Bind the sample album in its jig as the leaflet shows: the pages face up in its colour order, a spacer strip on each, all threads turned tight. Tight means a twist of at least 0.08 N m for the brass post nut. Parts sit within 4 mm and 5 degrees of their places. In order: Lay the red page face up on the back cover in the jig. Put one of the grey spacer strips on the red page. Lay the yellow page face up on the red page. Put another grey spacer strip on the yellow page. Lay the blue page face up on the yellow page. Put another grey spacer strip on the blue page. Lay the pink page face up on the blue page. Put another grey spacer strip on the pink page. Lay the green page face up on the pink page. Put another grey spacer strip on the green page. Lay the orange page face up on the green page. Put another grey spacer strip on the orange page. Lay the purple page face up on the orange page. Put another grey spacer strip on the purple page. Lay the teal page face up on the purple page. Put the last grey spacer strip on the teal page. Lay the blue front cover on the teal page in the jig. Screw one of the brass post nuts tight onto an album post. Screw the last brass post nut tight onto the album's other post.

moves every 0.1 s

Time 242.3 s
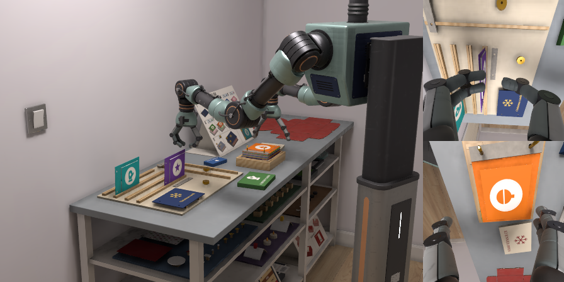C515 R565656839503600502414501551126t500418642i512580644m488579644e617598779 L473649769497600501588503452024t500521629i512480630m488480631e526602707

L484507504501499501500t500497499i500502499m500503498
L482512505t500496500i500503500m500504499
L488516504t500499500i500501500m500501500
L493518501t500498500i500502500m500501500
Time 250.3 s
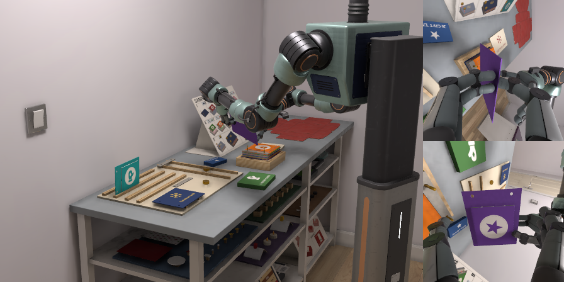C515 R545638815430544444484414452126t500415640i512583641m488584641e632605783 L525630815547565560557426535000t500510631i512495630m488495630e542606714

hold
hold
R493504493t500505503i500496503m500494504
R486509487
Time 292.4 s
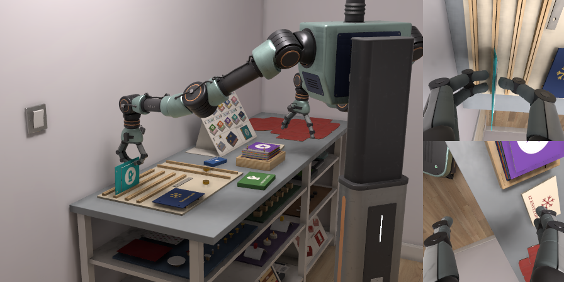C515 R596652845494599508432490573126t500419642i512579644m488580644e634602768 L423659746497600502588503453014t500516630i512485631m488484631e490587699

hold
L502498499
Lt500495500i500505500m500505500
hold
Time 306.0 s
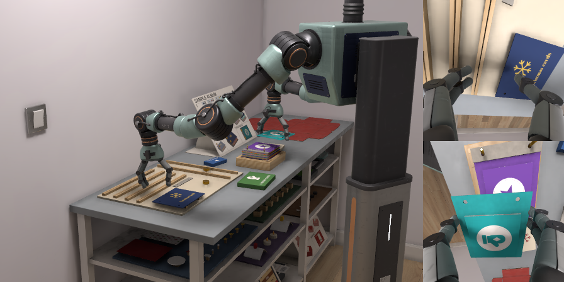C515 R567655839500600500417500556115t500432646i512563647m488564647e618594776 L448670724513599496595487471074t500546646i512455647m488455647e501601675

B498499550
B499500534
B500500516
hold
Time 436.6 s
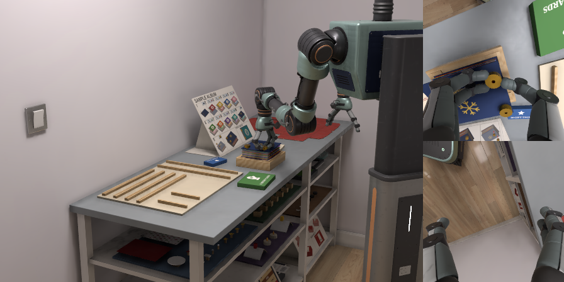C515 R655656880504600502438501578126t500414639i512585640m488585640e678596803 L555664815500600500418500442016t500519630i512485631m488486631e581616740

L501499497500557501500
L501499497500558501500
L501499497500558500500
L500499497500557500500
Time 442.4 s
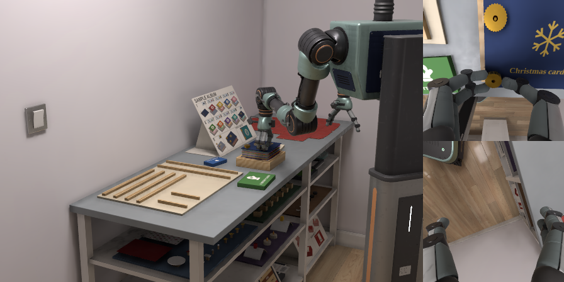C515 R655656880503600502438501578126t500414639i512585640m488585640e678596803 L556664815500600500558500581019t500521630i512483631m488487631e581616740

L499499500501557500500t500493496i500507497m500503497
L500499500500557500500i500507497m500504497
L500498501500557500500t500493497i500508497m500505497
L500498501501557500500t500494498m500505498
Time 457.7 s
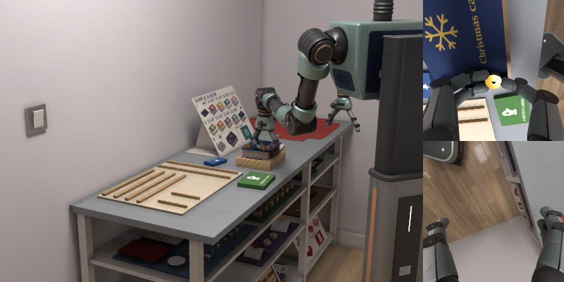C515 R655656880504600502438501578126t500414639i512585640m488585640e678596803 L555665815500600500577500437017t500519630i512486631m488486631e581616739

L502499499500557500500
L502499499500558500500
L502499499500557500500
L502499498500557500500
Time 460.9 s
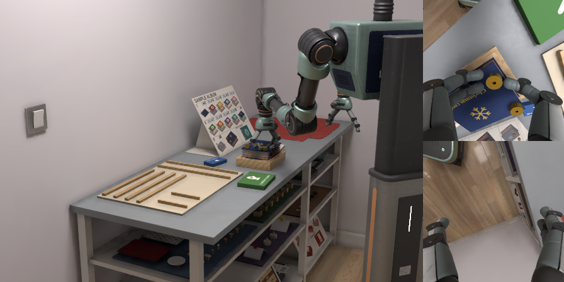C515 R655656880504600502438501578126t500414639i512585640m488585640e678596803 L556665815500600500414500449030t500524630i512477631m488477631e581616740

L500499499500444500500
L500499499500443500500
L500499499500443500500
L500499499500442500500
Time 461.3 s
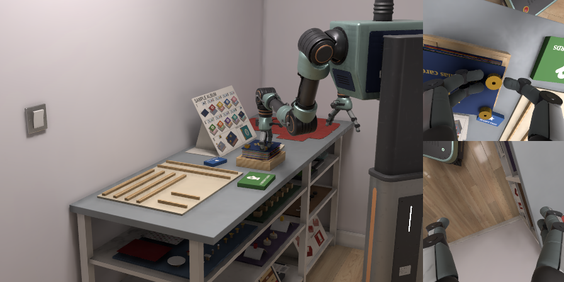C515 R655656880504600502438501578126t500414639i512585640m488585640e678596803 L556665815500600500479500402030t500524630i512477631m488477631e581616740

L500499499501442500500
L500499499501443500500
L500499498500443500500
L500499498500443499500
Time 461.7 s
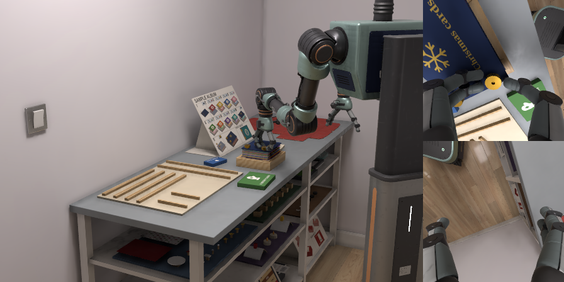C515 R655656880504600502438501578126t500414639i512585640m488585640e678596803 L556665815500600500557500418030t500524630i512477631m488477631e581616739

L500499499500442500500
L500499499500443500500
L501499499500442500500
L501499499500442500500
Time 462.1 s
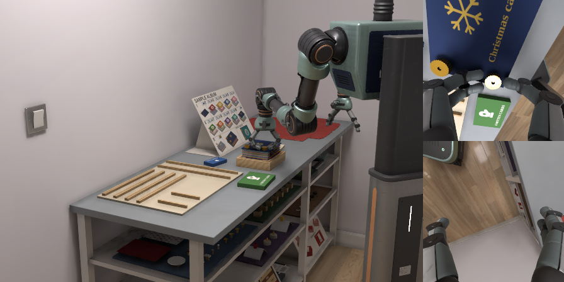C515 R655656880504600502438501578126t500414639i512585640m488585640e678596803 L556665815500600500599500486030t500524630i512477631m488477631e581616739

L501499499500443500500
L500499499501443500500
L500499499501442500500
L500499499500443500500
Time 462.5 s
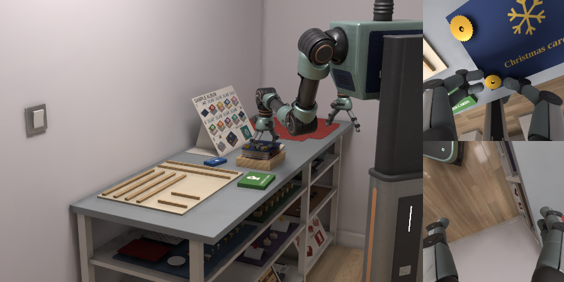C515 R655656880504600502438501578126t500414639i512585640m488585640e678596803 L556665815500600500584500554030t500524630i512477631m488477631e581616739

L500499499500443499500
L500499499500442500500
L500499499500443500500
L501499499500446500500
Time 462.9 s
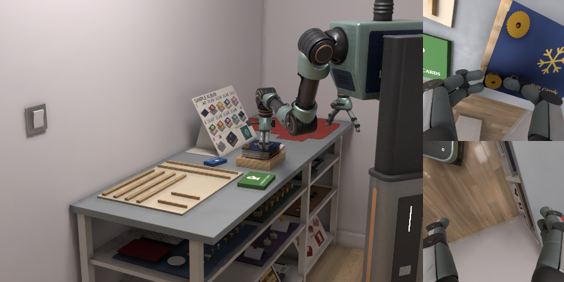C515 R655656880504600502438501578126t500414639i512585640m488585640e678596803 L556665815500600500518500598030t500524630i512477631m488477631e581616739

L500499499500466500500
L500499499500487500500
hold
hold
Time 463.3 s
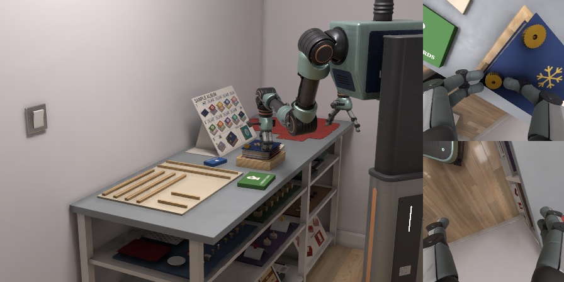C515 R655656880504600502438501578126t500414639i512585640m488585640e678596803 L556665815500600500487500599030t500524630i512477631m488477631e581616739

L500499499500503500500t500494500i500505500m500504500
L500499499500506500500m500505500
L500499499500509500500t500495500i500506500m500505500
L500499499500513500500t500502500i500506500m500505500
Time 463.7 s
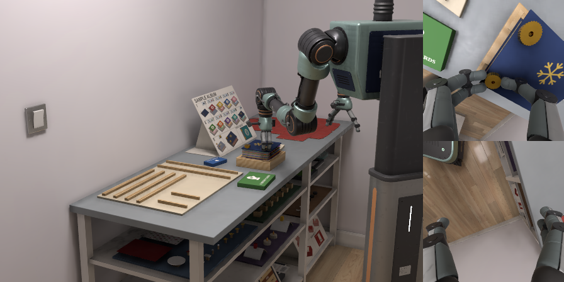C515 R655656880504600502438501578126t500414639i512585640m488585640e678596803 L556665815500600500494500600021t500519630i512481631m488481631e581616740

L500499499500529500500i500506500m500505500
L500499499500546500500i500501500m500505500
L501499499501556500500t500500499i500501499m500501500
L500499499501557500500t500497499i500503498m500501499
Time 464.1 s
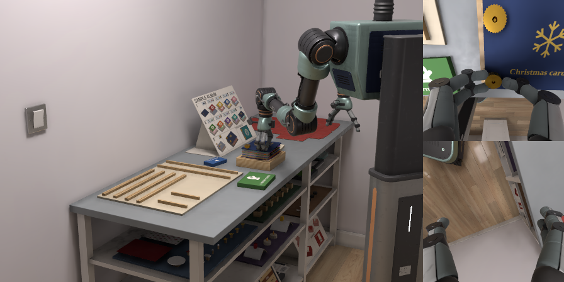C515 R655656880504600502438501578126t500414639i512585640m488585640e678596803 L556665815500600500557500582020t500522629i512484631m488485631e581616739

L500499500500557500500t500494498i500505497m500503498
L500499500500558500500t500493497i500507497m500504497
L500498500500558500500
L500498499500558500500i500507497m500506497
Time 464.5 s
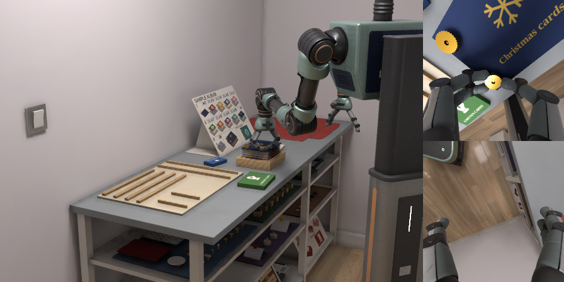C515 R655656880504600502438501578126t500414639i512585640m488585640e678596803 L556665815500600500599500514016t500519629i512485631m488486630e581616739

L500498499500558500500t500494498
L501498499501557500500
L501498499501557500500
L501499499500558501500
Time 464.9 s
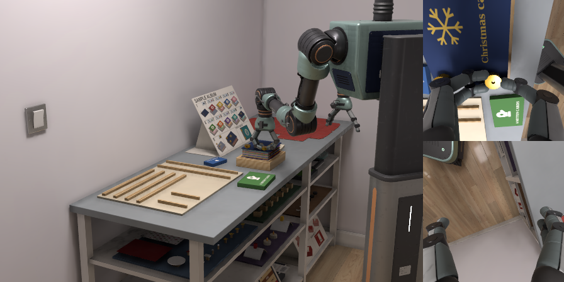C515 R655656880504600502438501578126t500414639i512585640m488585640e678596803 L556665815500600500584500446016t500519629i512485631m488486630e581616739

L501499499500558501500
L501498500500556500500
L501498499500556500500
L501498499500556500500
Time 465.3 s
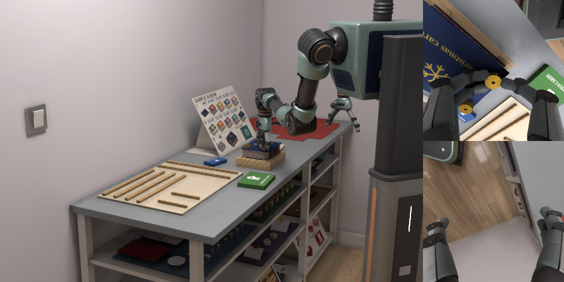C515 R655656880504600502438501578126t500414639i512585640m488585640e678596803 L555665815500600500518500402016t500519629i512485631m488486631e581616739

L502498499500558500500
L502498499500558500500
L502498499500558500500
L502498498500558501500
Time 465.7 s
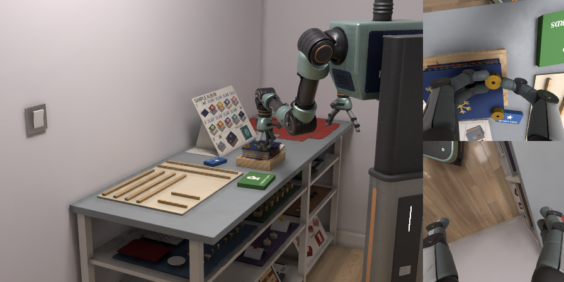C515 R655656880504600502438501578126t500414639i512585640m488585640e678596803 L556665815500600500440500420016t500519629i512486631m488486631e581616740

L501498498501558501500
L501498498500556500500
L501498498500557500500
L501498498500557500500
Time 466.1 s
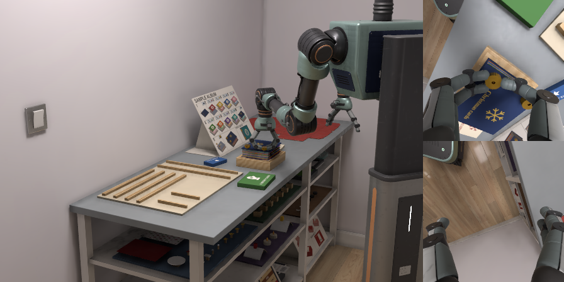C515 R655656880504600502438501578126t500414639i512585640m488585640e678596803 L556665815500600500400500501016t500519629i512486631m488486631e581616740

L501498498500557500500
L501498498500557500500
L501498498500557500500
L501498498501554500500
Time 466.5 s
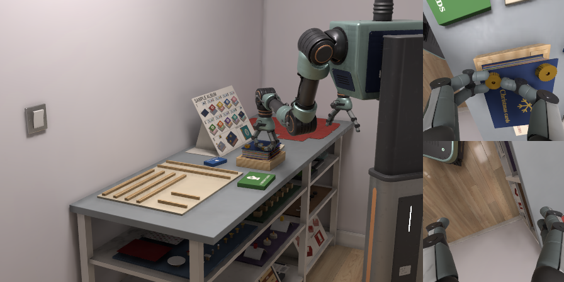C515 R655656880504600502438501578126t500414639i512585640m488585640e678596803 L556665815500600500432500573016t500519629i512486631m488486631e581616740

L500498498501534500500
hold
Lt500495497i500505498m500504497
Lt500496498i500504499m500504498
Lt500497499i500503499m500503499
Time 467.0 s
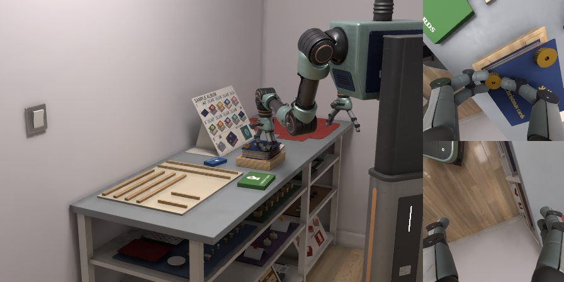C515 R655656880504600502438501578126t500414639i512585640m488585640e678596803 L556665815500600500448500586016t500519629i512485631m488486631e581616739

L500498499500497500500t500499500i500501500m500501500
L500499499500494500500t500501500i500499500m500499500
L500499499500492500500t500502499i500498499m500498499
L501499499500487500500t500503499i500497499m500497499
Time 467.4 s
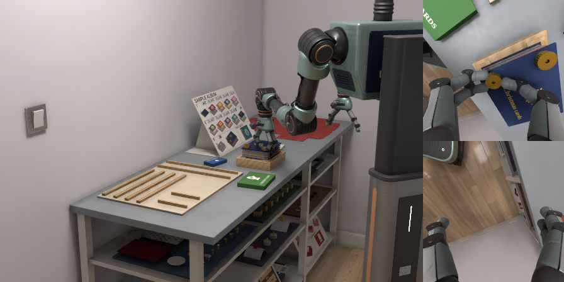C515 R655656880504600502438501578126t500414639i512585640m488585640e678596803 L556665815500600500444500583018t500520630i512485631m488485631e581616739

L501499499500471500500t500504500i500496500m500496500
L500499499500454500500t500504500i500493500m500493500
L500499499500445500500t500502501i500495500
L500499499500444500500
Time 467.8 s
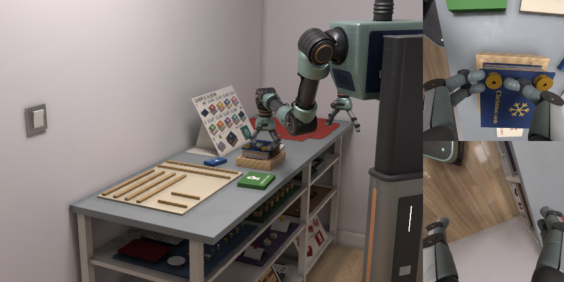C515 R655656880504600502438501578126t500414639i512585640m488585640e678596803 L556665815500600500407500537029t500525629i512478631m488479631e581616739

L500499499500444500500t500499500
L500499499500443500500t500499500
L500499499500443500500
L500499499500443500500
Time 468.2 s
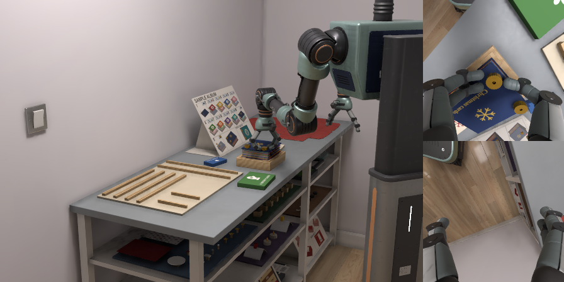C515 R655656880504600502438501578126t500414639i512585640m488585640e678596803 L556665815500600500409500458030t500524629i512477631m488477631e581616740

L500499499500443500500
L501499499500443499500
L501499499501442499500
L500499499500443500500
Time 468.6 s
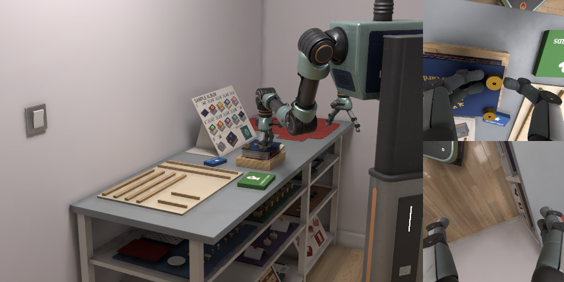C515 R655656880504600502438501578126t500414639i512585640m488585640e678596803 L556665815500600500468500405030t500524630i512477631m488477631e581616739

L500499498500443500500
L500499499500442500500
L500499499500443500500
L500499499500443500500
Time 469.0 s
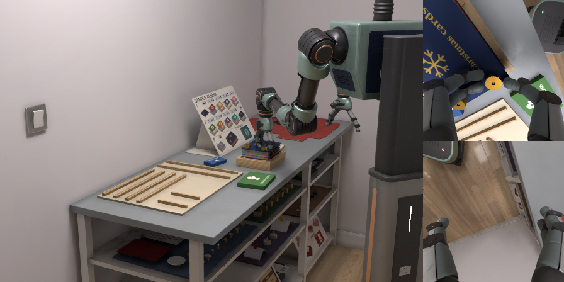C515 R655656880504600502438501578126t500414639i512585640m488585640e678596803 L556665815500600500539500408030t500524630i512477631m488477631e581616740

L500499499500443500500
L500499499500443500500
L500499499500442500500
L500499499500444500500
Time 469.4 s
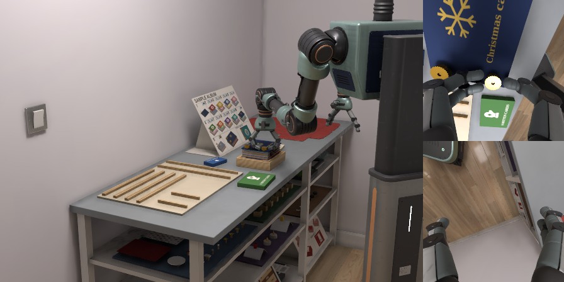C515 R655656880504600502438501578126t500414639i512585640m488585640e678596803 L556665815500600500597500476030t500524630i512477631m488477631e581616740

L500499499501444500500
L500498499501444500500
L500499498500442500500
L500499499500443500500
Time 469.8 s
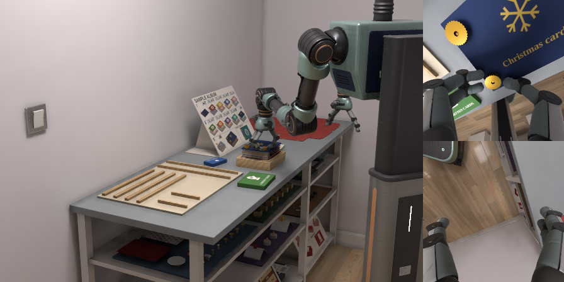C515 R655656880504600502438501578126t500414639i512585640m488585640e678596803 L556665815500600500584500554030t500524630i512477631m488477631e581616739

L501499499500443500500
L501499499500443500500
L500499499500444499500
L500499499500447500500
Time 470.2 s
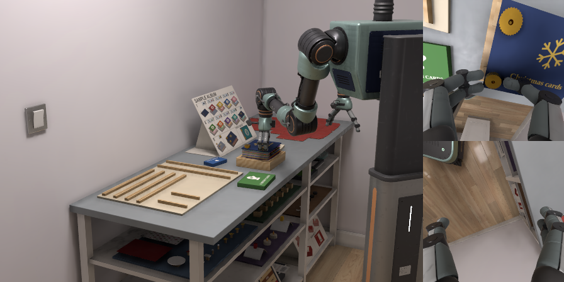C515 R655656880504600502438501578126t500414639i512585640m488585640e678596803 L556665815500600500529500596030t500524630i512477631m488477631e581616739

L500499499500465500500
L501499499500487500500
hold
L500499499
Lt500496500i500504500m500504500
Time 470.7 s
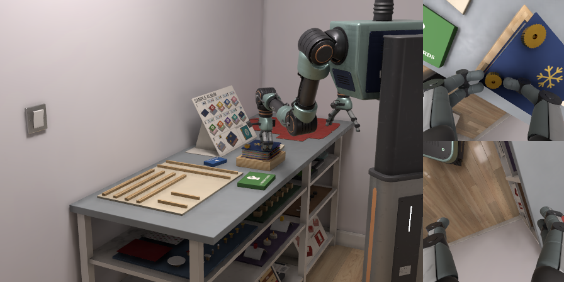C515 R655656880504600502438501578126t500414639i512585640m488585640e678596803 L556665815500600500488500599030t500524630i512477631m488477631e581616740

L500499499500503500500t500495500i500505500m500505500
L500499499500506500500i500505500m500505500
L500499499500509500500t500497500i500505500m500505500
L500499499500513500500t500502500i500505500m500505500
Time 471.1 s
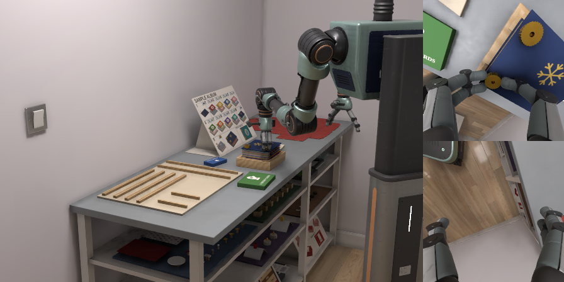C515 R655656880504600502438501578126t500414639i512585640m488585640e678596803 L556665815500600500495500600020t500520630i512482631m488482631e581616740

L500499499501529500500i500500499m500505500
L500499499501546500500m500505500
L500499499500555500500t500498499i500502499m500501499
L499499500500558501500t500495498i500505499m500502498
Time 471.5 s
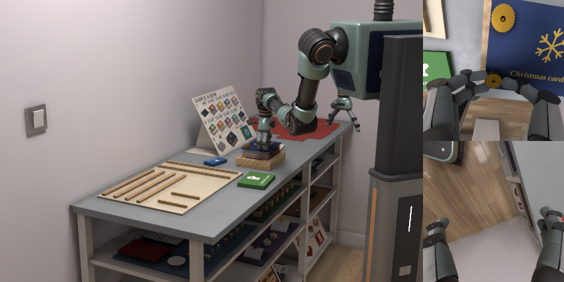C515 R655656880503600502438501578126t500414639i512585640m488585640e678596803 L556665815500600500549500587019t500521629i512483630m488487631e581616739

L499499500500558500500t500493497i500507498m500503497
L499499500500557500500
L500499500500556500500m500504498
L500498501501558500500t500494498i500507498m500504499
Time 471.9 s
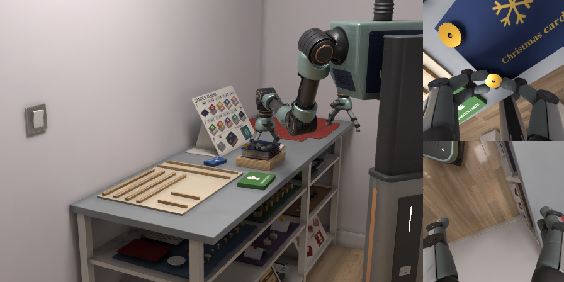C515 R655656880504600502438501578126t500414639i512585640m488585640e678596803 L556665814500600499594500534016t500519629i512484631m488488629e581616739

L500498502501558500500i500508497
L500498503501554500500i500510496m500501500
L501499502500543500500
L502499502500529500500t500493497i500510495
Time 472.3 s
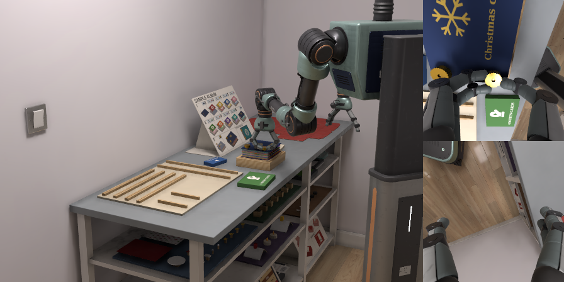C515 R655656880504600502438501578126t500414639i512585640m488585640e678596803 L555665814500600500590500457014t500518629i512483631m488490629e581616739

L503498502500521500500
L501499499500496500500
hold
L501499499500493500500
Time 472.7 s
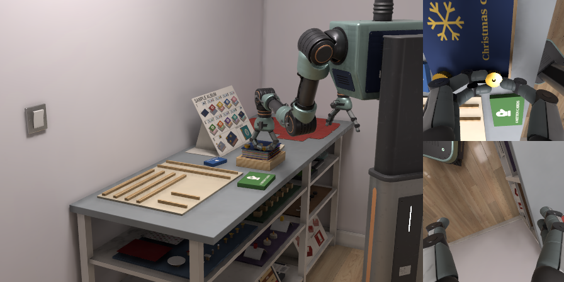C515 R655656880504600502438501578126t500414639i512585640m488585640e678596803 L555665814500600500585500447014t500518629i512484631m488490629e581616739

hold
hold
hold
L501499500500505500500i500511495m500500501
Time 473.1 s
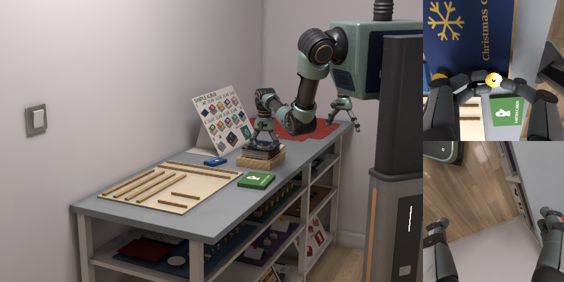C515 R655656880504600502438501578126t500414639i512585640m488585640e678596803 L555665814500600500585500447014t500518629i512484631m488490629e581616739

L501499500500511500500t500490495i500513493m500503500
L501499500500515500500i500514493
L501499500500517500500
L501499500500518500500i500515492
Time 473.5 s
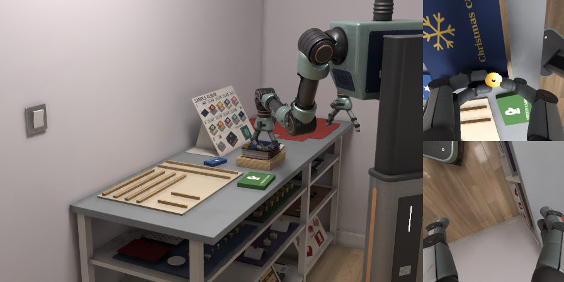C515 R655656880504600502438501578126t500414639i512585640m488585640e678596803 L555665814499600500572500431014t500518629i512483631m488491630e581616739

L501499499500500500500
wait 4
Li500515492m500501500
L501498499t500495498i500508497
Lt500501500i500501500m500499500
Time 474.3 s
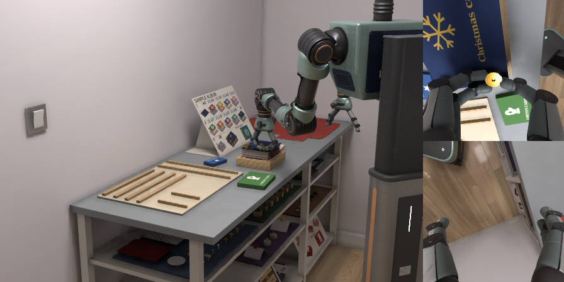C515 R655656880504600502438501578126t500414639i512585640m488585640e678596803 L555665814499600500574500433014t500518629i512483631m488491630e581616739

L501497499t500502500i500499500m500498500
L501496499t500503500i500498500m500497500
L501489499t500503499i500497499m500496499
L499481498t500508500i500492499m500486500
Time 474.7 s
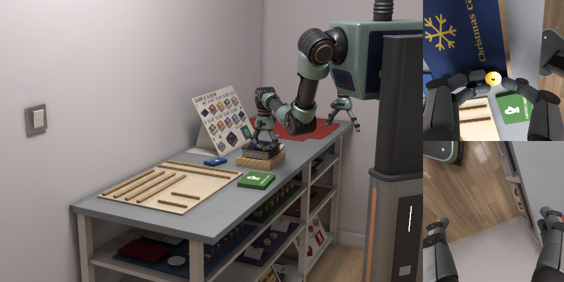C515 R655656880504600502438501578126t500414639i512585640m488585640e678596803 L555663814500600500574500433020t500522630i512480632m488488630e581616739

L492471490503500502500t500513501i500484501m500479501
L483465480506500504500t500514508i500479513m500474513
L476463471509500505500t500523516i500481514m500475516
L471464466510500505500t500516513i500489509m500483512
